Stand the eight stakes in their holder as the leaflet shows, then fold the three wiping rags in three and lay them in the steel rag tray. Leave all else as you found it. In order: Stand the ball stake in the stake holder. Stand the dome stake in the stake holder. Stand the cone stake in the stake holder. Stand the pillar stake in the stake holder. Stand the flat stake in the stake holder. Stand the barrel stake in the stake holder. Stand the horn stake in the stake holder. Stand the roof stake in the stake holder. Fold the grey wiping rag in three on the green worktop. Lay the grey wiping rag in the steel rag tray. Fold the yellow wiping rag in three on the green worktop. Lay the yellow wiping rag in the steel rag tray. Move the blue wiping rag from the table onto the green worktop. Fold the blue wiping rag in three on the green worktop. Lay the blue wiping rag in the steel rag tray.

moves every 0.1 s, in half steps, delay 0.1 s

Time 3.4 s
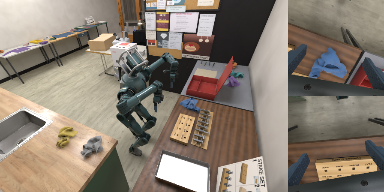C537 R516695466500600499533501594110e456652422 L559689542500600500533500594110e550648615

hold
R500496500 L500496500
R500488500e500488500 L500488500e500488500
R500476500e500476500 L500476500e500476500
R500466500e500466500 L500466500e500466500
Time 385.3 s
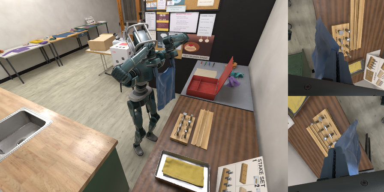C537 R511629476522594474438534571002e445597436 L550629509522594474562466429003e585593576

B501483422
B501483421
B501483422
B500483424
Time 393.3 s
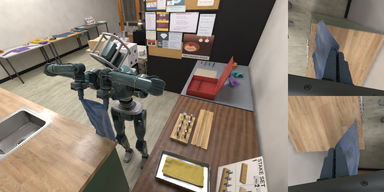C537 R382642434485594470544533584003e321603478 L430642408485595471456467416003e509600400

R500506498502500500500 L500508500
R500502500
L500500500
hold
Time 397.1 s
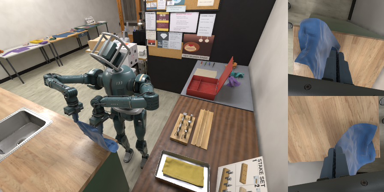C537 R371672409489597478545524586003e318619468 L420671383489597478455476414002e501617391

R481534465502500500500 L479534466
R481534465 L479534466502500500500
R481534464502500500500 L481534465
R481536465 L481534465501500498500
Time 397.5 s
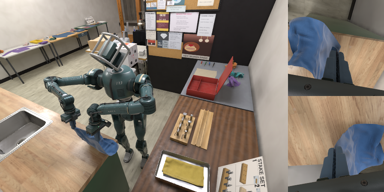C537 R367679401489597480545523586003e318623465 L416679375489597480455477413002e497622389

R481536465 L481534464
R481534465500500498500 L479534464e477516497
R479534466501500498500e508512484 L481534465e475516498
R479534464 L481532465502500500500e475520498
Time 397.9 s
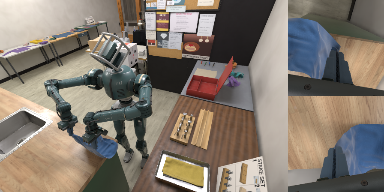C537 R363687393490598481545521587003e320628461 L412687367491598481455479413002e491626388

R481534464502500500500 L481534464e473522498
R481534465 L479534464
R482534467 L479534466502502500500
R482532469500500500500 L484530467
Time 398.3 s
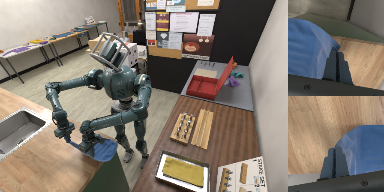C537 R358696384491598483545520587003e323632456 L407696358491598483455481413002e483633387

R485530471502500500500 L485528471500500500500
R485526473 L485526473
R486522477 L486524475500500500500
R489520480500500498500 L487520479
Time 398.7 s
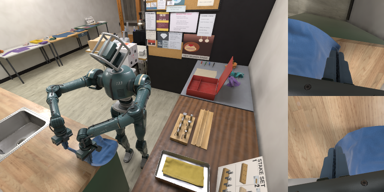C537 R355702377491598484545518587003e325636452 L404702352492598484454482413002e477637388

R491518482 L489516482
R492514483502500500500 L492514485500500500500
R493512487 L493512487
R496508491 L494508491
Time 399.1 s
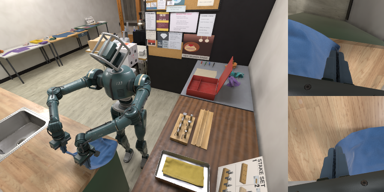C537 R353706374492598484545518587003e327638450 L402706348492598484454482413002e474640388

R497504495 L497504495
R500502498 L499502496
hold
hold
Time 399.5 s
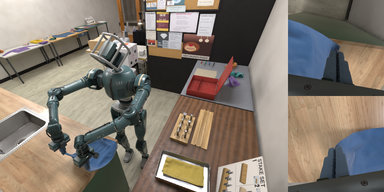C537 R352707372492598485546517587003e327639450 L401707347492598484454482413002e472641389

hold
hold
hold
L500500500
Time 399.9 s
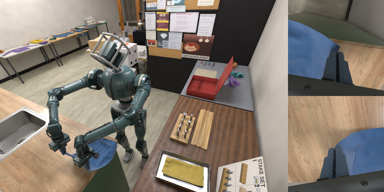C537 R352707372492598485546517587003e328639450 L401707347492598484454482413002e472641389

hold
hold
R501496504 L501496506
R504490509 L505490511
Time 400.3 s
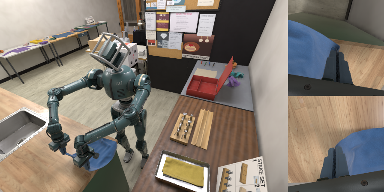C537 R352707372492598485546517587003e327639450 L401707347492598484454482413002e472641389

R508484517 L510484516
R511478520 L513480519e519476495
R514474525498500500500e487478515 L514476525e524474496
R515470529 L516472531
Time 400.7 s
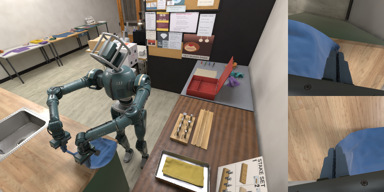C537 R354704376492598484545518587003e326637452 L403704350492598484454482413002e476638388

R519466535498500500500 L519466535498500500500
R522462538 L522464538
R522458540498500500500 L522462540
R522458540 L523460542500500500500
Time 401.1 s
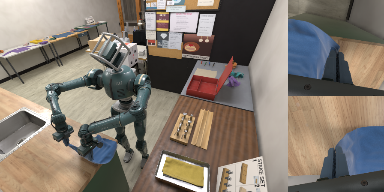C537 R358695384491598482545520587003e321631458 L407695359491598482454480413002e485631387

R521460542 L521460542498500500500
R521458542499500502500 L521460542
R520458540e493472520 L523462542500500500500e528470505
R520458540 L521462542500500502500
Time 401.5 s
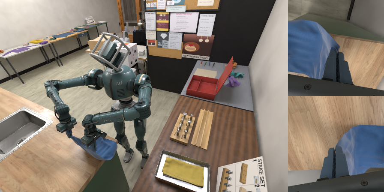C537 R363686394490598480545522587003e319626463 L412686368491598481455479413002e492625388

R521458542500502500500 L521460542499500502500
R521460542498500500500 L520460540
R520458540498500500500 L520460540
R520458540498500500500 L521460542498500500500
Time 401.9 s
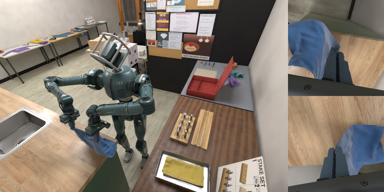C537 R367678402490597479545523586003e318622466 L415679376489597480455477414002e497621389

R521458542499500502500 L519460543
R519460543499500502500 L519462543498500500500
R518460541498500500500e500474518 L518462541498500500500e515470513
R518458541498500500500 L520462540498500500500
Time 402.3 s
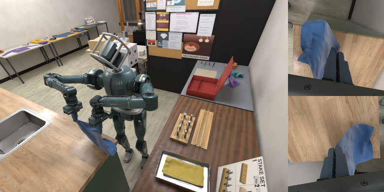C537 R371668411488597478545525586003e317618470 L420669386488597478455475414002e501616391

R519458543497500503500 L521462542496500501500
R519460543497500503500 L519462543496500501500
R518460541496500501500 L516460541496500501500
R516460539496500501500 L516462539
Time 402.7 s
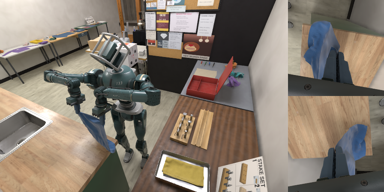C537 R375659421487596475544528585003e317613474 L424661395487596475456472415002e504610394

R513462536 L515466535499500502500
R511464530499500502500 L514468532497500503500
R510468524 L511470526
R509472520498500500500 L507474521498500500500
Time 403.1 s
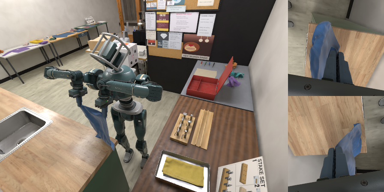C537 R378649430486595472544531584003e318607478 L427652404485595472456468416002e507604397

R506478517498500500500 L504478517
R503482514e505484511 L503482514
R502484508 L502486510
R503490505 L501490506
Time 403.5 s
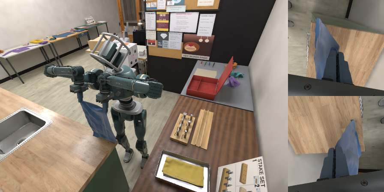C537 R379644433485595472544532584003e319604480 L428647408485595472456468416003e507602398

R500494502498500500500
R500498500 L500498500
hold
hold
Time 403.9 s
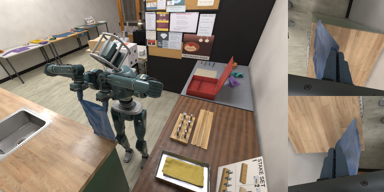C537 R380643434485595471544533584003e319604480 L428646408485595472456468416003e507602399

hold
hold
hold
hold
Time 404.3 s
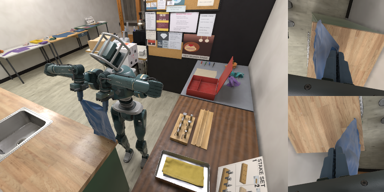C537 R380643434485595471544533584003e319604480 L428646408485595472456468416003e507602399

hold
hold
hold
hold
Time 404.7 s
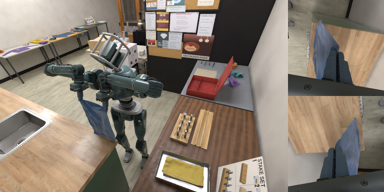C537 R380643434485595471544533584003e319604480 L428646408485595472456468416003e507602399

R497504497 L499504496
R496510493 L496510493
R493516489 L493514487e498502499
R492518485 L492516485
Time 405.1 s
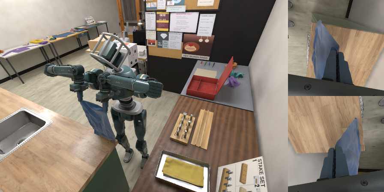C537 R379644433485595471544533584003e319605480 L428647408485595472456468416003e507602398

R489522482502502500500 L489520482
R488526478 L488524478502500500500
R485528473501500498500 L485528473503500497500
R482532469503500497500 L482530469503500497500
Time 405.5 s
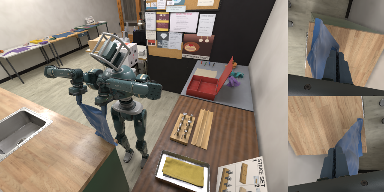C537 R377650428485595472544531584003e318609478 L425652403486595473456469416003e505605396

R481534465503500497500 L482532467504500499500
R481536464504500499500 L481534465
R481536464504500499500 L481536465502500500500
R481536464 L481536465503500497500
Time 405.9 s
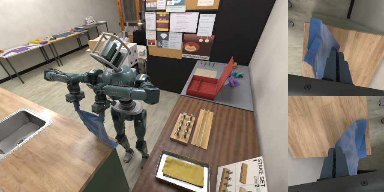C537 R373658420487596476545528585003e316614475 L421660395487596475456472415002e502611393

R479536464501500498500 L479534464e484516492
R479536464503500497500 L479534464502500500500e484518492
R481534465 L481536465504500499500e484520492
R481536465502500500500e501514487 L481536464
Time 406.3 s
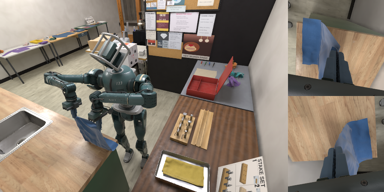C537 R368666412489597478545525586003e316619472 L417668387489597478455475414002e498615391

R481536464502500500500e501512487 L481534464502500500500
R478536462502500500500e503514485 L479534466
R481536464501500498500e503516485 L479536464502500500500
R481536464 L479536464
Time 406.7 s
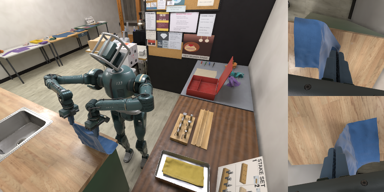C537 R364674404489597480545523586003e317622469 L413676379489597480455477414002e493620389

R479536464 L481536464
R478536462502500500500 L481534464500502500500
R481536464 L481534464502500500500
R481536464 L481536464
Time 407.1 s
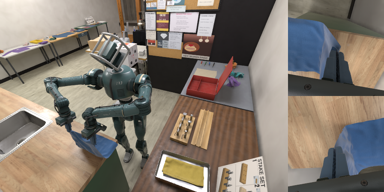C537 R360681397490598481545522587003e317625466 L409683372490598481455478414002e490624388

R479536464502500500500 L479536464502500500500
R479536464 L479534466
R481538464 L481536465
R481536464501500498500 L481536465500500498500
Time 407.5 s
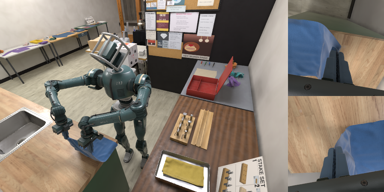C537 R356690388491598482545520587003e319630461 L405691364491598482455480413002e484629388

R481534465 L481534465
R482532469 L482532467502500500500
R485530473500500500500e514506480 L485528471
R486526475e514508480 L486524475e472512505
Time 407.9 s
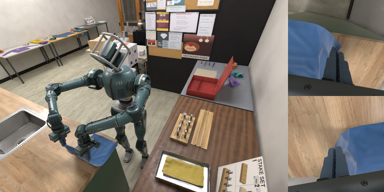C537 R352698381492598483545519587003e322634457 L401699356492598484455482413002e477635388

R488520476 L488520478500500500500
R489520480502500500500 L489518480
R490518484 L492518483
R493512487 L493512487
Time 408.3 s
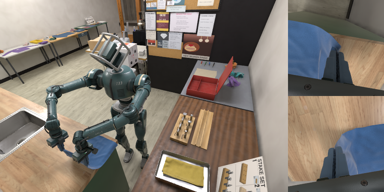C537 R349703375492598484545518587003e324636453 L399704351492598484455482413002e472638389

R496508491 L494508491500500500500
R497506495 L495506495
hold
R500502498 L500500498
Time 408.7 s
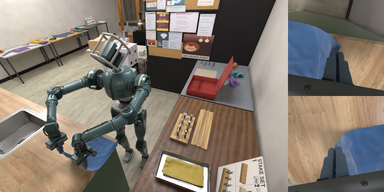C537 R348705373492598484545518587003e326638452 L397707349492598484455483413002e469640390

hold
hold
hold
R501502504 L503504503
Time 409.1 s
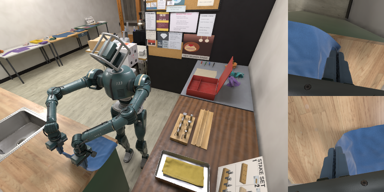C537 R348705373492598484545518587003e326638451 L397707349492598484455482413002e469640390

R504506507498500500500 L506506507498500500500
R507510511496500501500 L508510508496500501500
R510512514495500503500 L509510512495500503500
R510514516493502504500 L510514516495500503500
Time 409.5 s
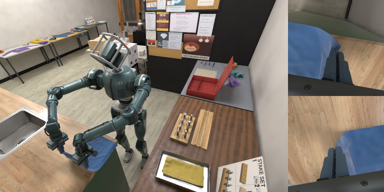C537 R349707374491598483545519587003e325638453 L398708350491598483455481413002e471640389

R511516518493500504500 L511516518493500506500
R511520520493500504500 L513518519491500506500
R513520521491500504500 L515520521491500504500
R513520521491500504500 L513520521491500504500
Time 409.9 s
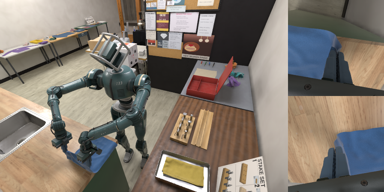C537 R351711379488596476545527585003e321640457 L401712354487596476456472415002e479641387

R512520522491500504500 L513518519491500506500
R513520519489500507500e494500510 L513518519491500506500e519498495
R513520519489500507500 L513520519491500504500e518496498
R511520520489500507500 L513518518491500504500
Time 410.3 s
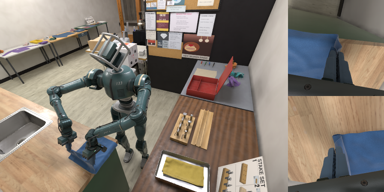C537 R354715383484594469543534583003e320640459 L403715358484594469457465417002e483641387

R511520520489500505500 L513518518491500504500
R513520519489500505500 L511520520491502506500
R513522519491500506500 L513522519491502506500
R511522518491500506500 L513522518491500504500
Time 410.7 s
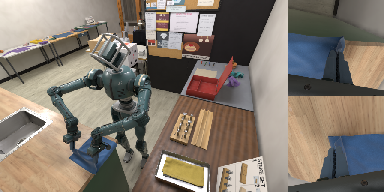C537 R356719387481590461542543580003e319643461 L406719362480590462458457420002e487642387

R510522516491500504500 L510522516491500504500
R508520517491502504500 L510520514491500504500
R508518515493500504500 L509518512493500504500
R507516511495500503500 L507514511495500503500
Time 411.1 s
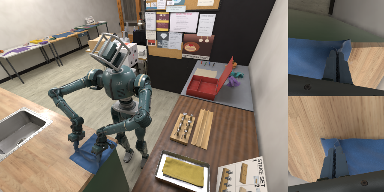C537 R359724391477587455540550576003e318646461 L408724366477586456460450423002e489645387

R506512509495500503500 L506512509495500503500
R506508507 L504508507
R503506505498500500500 L503506503
hold
